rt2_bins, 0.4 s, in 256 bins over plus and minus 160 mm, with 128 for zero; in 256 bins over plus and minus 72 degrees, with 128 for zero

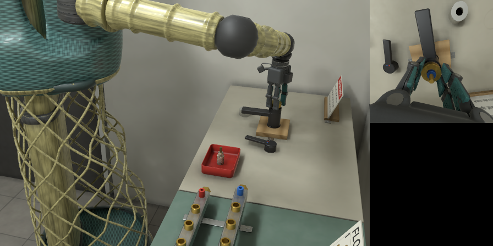R 766 -155 123, 0 0 -100, 77 64 0, 40. Base. Camera 203 -1614 842, 12 87 -47, 99 -14 0

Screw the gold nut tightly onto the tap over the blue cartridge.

0 128 129 128 128 128 51 187 128 128 128
